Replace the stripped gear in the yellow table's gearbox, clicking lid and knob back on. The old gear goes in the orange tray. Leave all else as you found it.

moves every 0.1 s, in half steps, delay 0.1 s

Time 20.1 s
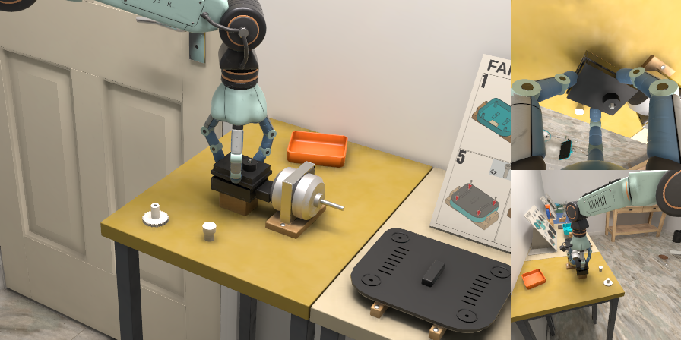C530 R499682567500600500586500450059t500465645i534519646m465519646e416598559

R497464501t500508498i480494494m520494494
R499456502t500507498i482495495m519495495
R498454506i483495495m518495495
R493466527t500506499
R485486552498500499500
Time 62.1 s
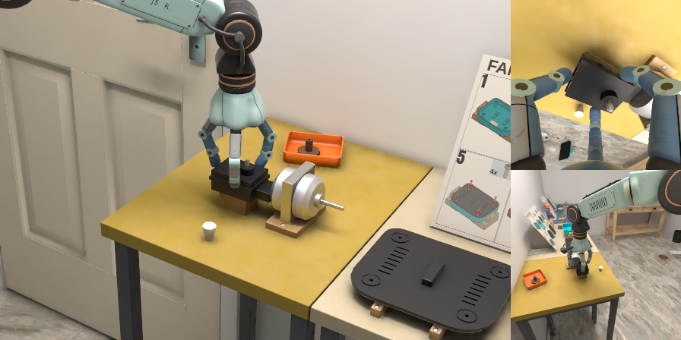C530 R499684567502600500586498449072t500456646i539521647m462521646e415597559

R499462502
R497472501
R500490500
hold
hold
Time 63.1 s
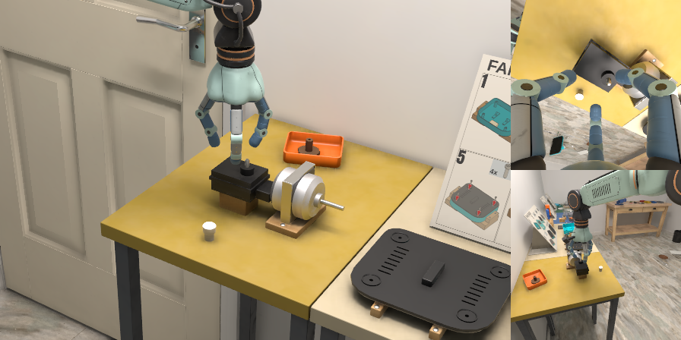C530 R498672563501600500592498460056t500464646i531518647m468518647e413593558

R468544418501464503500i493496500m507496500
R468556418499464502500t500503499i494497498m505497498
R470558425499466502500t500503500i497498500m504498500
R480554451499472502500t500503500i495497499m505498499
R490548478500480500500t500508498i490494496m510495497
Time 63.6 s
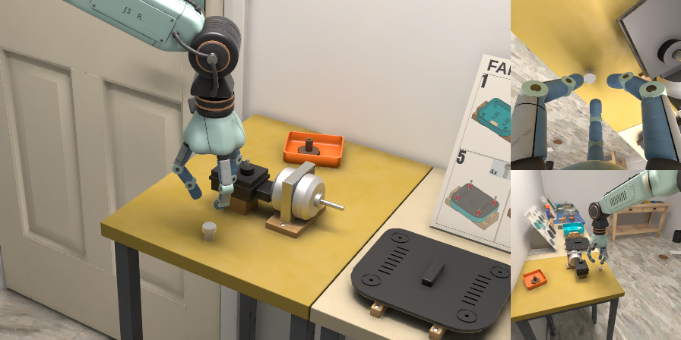C530 R490685543500600500600500492035t500474646i522512646m478513646e410590547

R496530492500488500500t500501500i498499500m501499500
R501508498t500505499i494497498m506496498
Rt500497502i505503503m496502503
Rt500498501m497502502
R500502500i505503502
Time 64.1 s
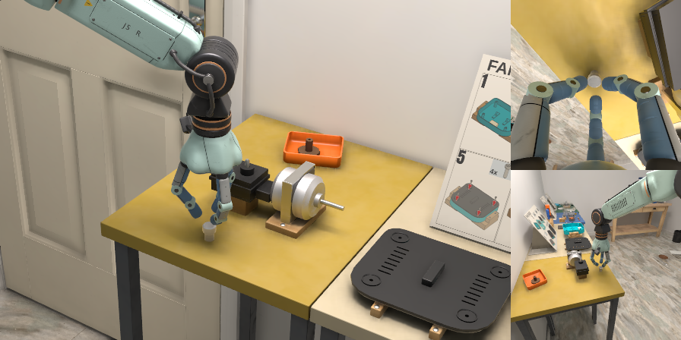C530 R490690541500600500600500500025t500478646i517510645m482510646e411592545

R499514497
R497526497498502499500
R499528497
R500526500500500500500
R500516500
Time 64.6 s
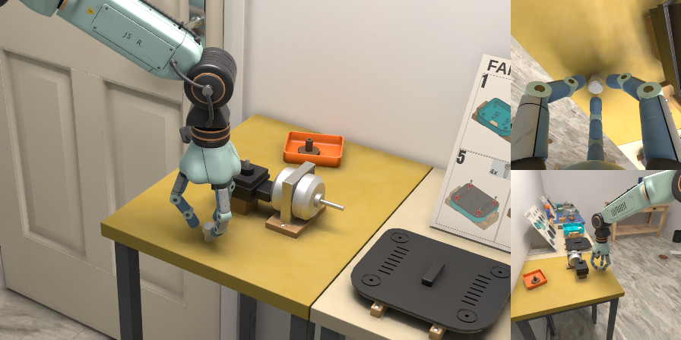C530 R489695541500600500600500499031t500476646i520512647m480512647e411593545

hold
hold
Rt500504500i495497500m504497500
hold
Rt500504500m505497500
Rt500504500i495497500m505498500
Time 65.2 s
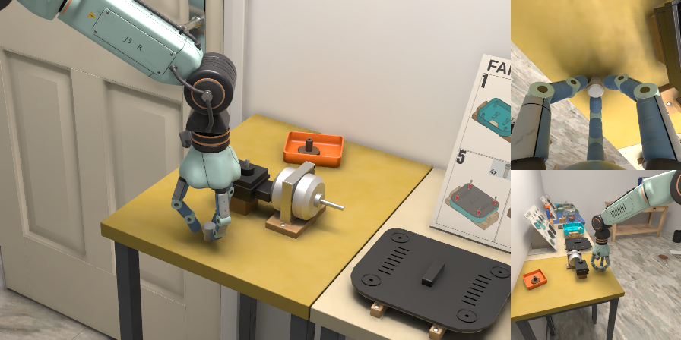C530 R489696541500600500600500499024t500479646i517510647m483510647e412594545

Rt500504500i495497500m505498500
Rt500504501i495497500m505497500
Rt500504498i493496496m507496496
Rt500513493i483490489m517490489
Rt500521488i473485480m527485480
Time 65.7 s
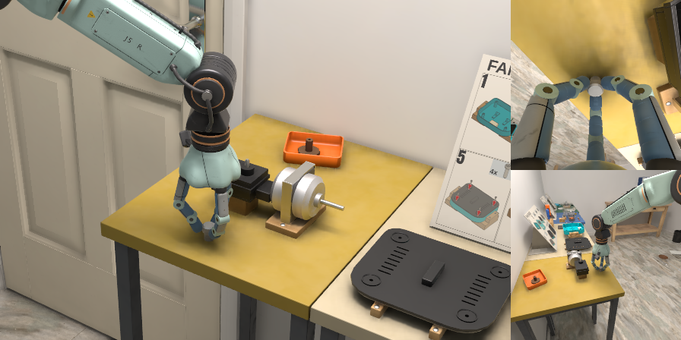C530 R489696541500600500600500499017t500482647i514508647m486508647e412594545

Rt500522487i472484479m528484479
R500496500
R501476503i473485480
R506454508
R518436527
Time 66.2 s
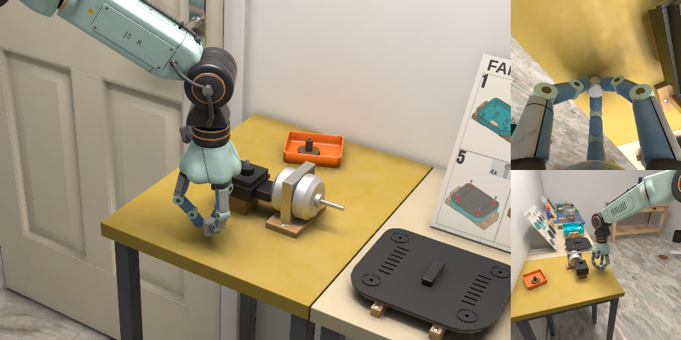C530 R490693541500600500600500499015t500484646i513507646m487508646e411593545

R531430548
R538428559
R541430562
R540432564
R539442561
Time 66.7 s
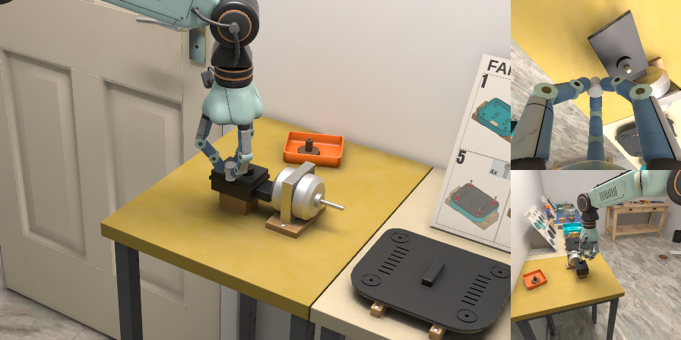C530 R499673555500600500600500499015t500484646i513507646m487508646e413594552

R529478545
R518512527
R509516511
R503506503
hold
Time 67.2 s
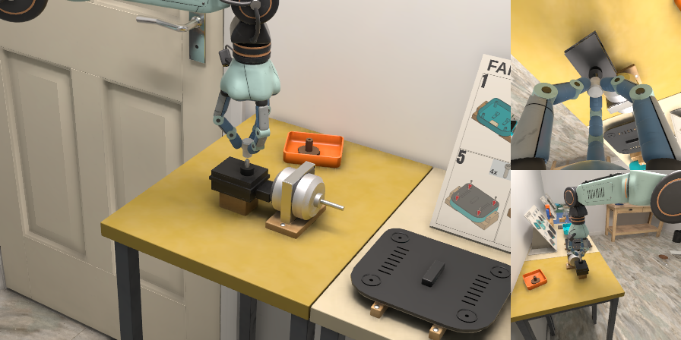C530 R504670564500600500600500499015t500484646i513507646m487508646e417602559

hold
hold
R501504498
R501508498
R500510500
R500510500
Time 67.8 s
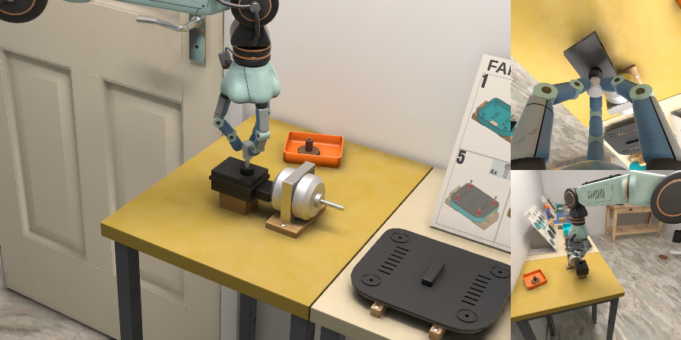C530 R504671564500600500600500499015t500484646i513507646m487508646e418602558

R500510500
R500510500
R500510500
R500510500
R500510500
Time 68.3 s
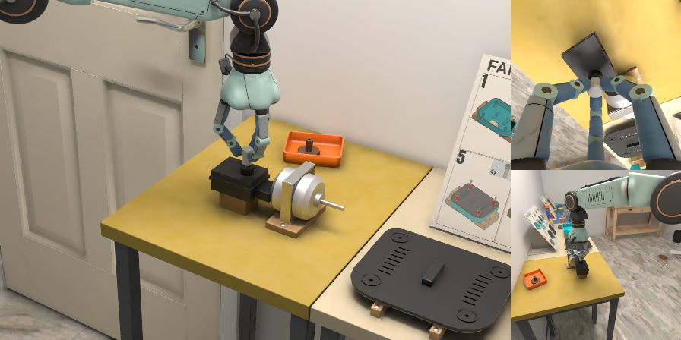C530 R504674564500600500600500499015t500484646i513507646m487508646e418603558

R500510500
R500512500
R500516500
R500520500
R500520500
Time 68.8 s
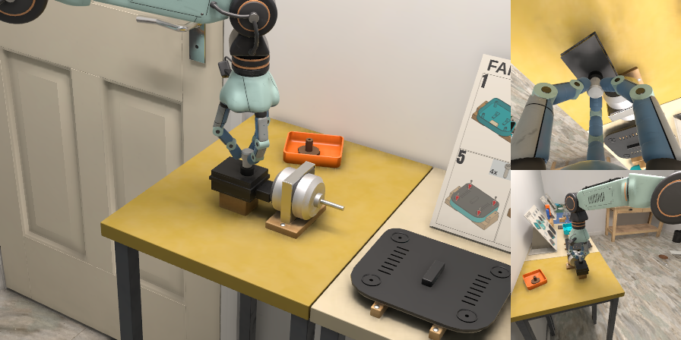C530 R504675564501600500600499499015t500484645i513507646m487508646e418603558

R502502501500500500500
hold
hold
hold
hold
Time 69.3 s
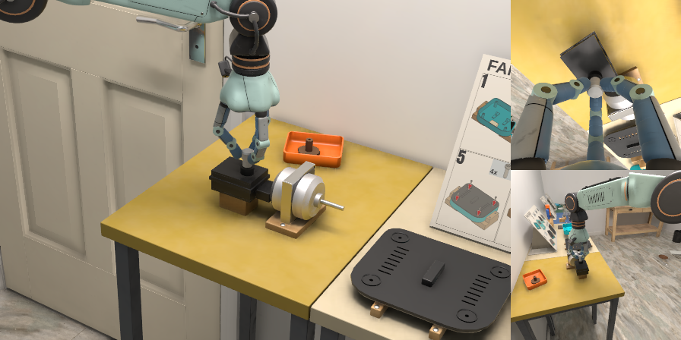C530 R504675564501600500600499499015t500483645i513507646m487508646e418602558

hold
R500498500499500502500
R500494500
hold
R500496500
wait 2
Rt500511495i485492492m515492492
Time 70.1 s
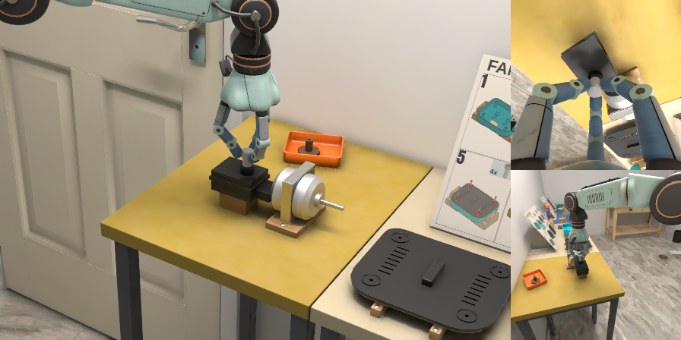C530 R504674564500600500600500499015t500483645i513507646m487508646e418603558

R500498500t500501500i499500500m501500500
Rt500498500i502501500m498501500
R498498499t500496499i503502499m497502499
R498496499t500489499i510506499m490506499
R500492500t500484500i516509499m485509499
R499476502t500489501i512507500m488507500
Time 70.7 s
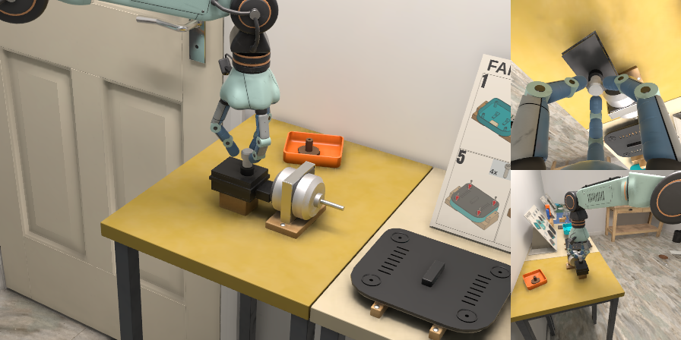C530 R504673564500600500600500499030t500475645i519511646m480511646e418603558

R496460501503498499500i507504501m494503501
R492460499508498488500
R484468497514500477500
R478472497518500472500
R477474499519500473500
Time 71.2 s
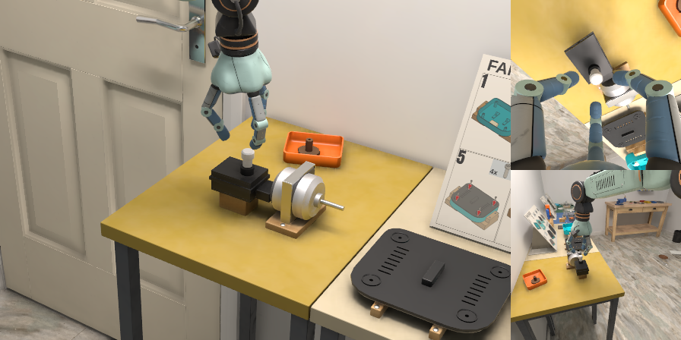C530 R502665564511599507599489499050t500467646i529517647m471516647e411591556

R479474499519500473500
R480474498518500470500
R477474499518500470500
R477476499520500471500
R479476499519500473500
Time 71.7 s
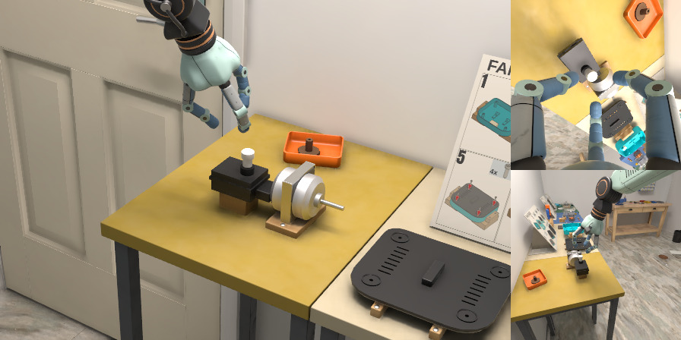C530 R497657564537590524593463495050t500467646i529517647m472516647e394571549

R478476497519500473500
R477476499518500470500
R480476498518500470500
R482478498518500472500
R486480498516500476500
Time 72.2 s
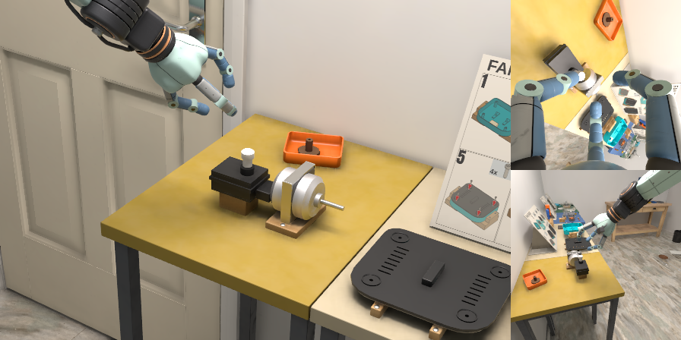C530 R491651564559571538580441486050t500467646i529517647m472516647e381562545

R490484499512498483500
R494490500506498487500
hold
hold
hold
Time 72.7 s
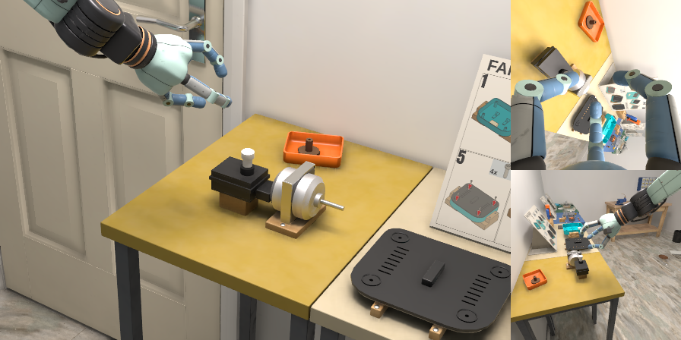C530 R489648564567561543573434482050t500467646i529517647m472516647e376560544

hold
hold
hold
hold
hold
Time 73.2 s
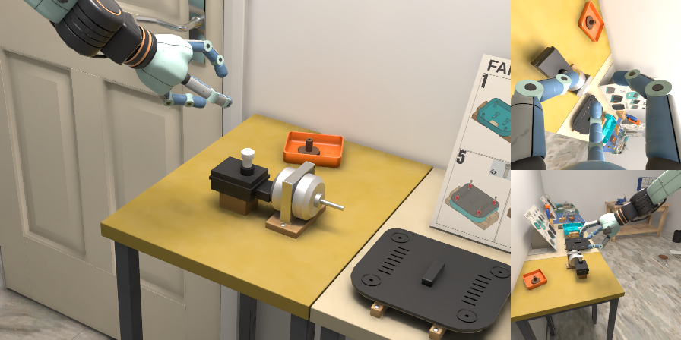C530 R489648564566561543573434482050t500467646i529517647m472516647e376560544

hold
hold
hold
hold
hold
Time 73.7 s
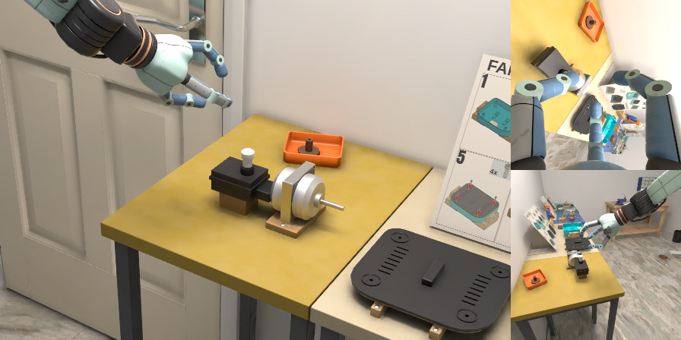C530 R489648564566561543573434482050t500467646i529517647m472516647e376560544

done
